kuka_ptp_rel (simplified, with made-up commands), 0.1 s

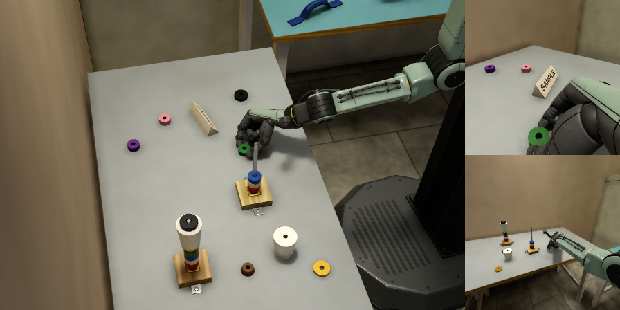R joints 4 -4 88 -34 -44 97, 601 -97 818, 55 18 -82, 30 -95 0, 16, tips 21 30 149, 20 79 150, 8 53 88, -14 49 78. Torso joints 762. Camera 1012 1035 2228, -20 -61 -77, -95 30 1

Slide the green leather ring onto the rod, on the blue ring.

PTP_REL {A1 0.04, A2 -0.11, A3 0.73, A4 0.38, A5 -0.49, A6 -0.53}
GRIP(0.6)
SET_middle({middle_x 0.0, middle_y 0.5, middle_z -2.1})
SET_ring({ring_x 0.0, ring_y -0.2, ring_z -1.3})
